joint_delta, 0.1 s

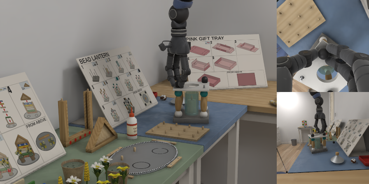R joints -22 139 -8 119 -37 23 -158, 589 -568 167, 0 0 -100, 41 -91 0, 14, tips 0 -21 176, 15 16 178, -15 16 177. Torso joints 642. Base. Camera 729 1198 538, 1 -97 -23, -100 -1 -2

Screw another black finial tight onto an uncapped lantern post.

R501484514497477498676486t500509497i500494498m500493498
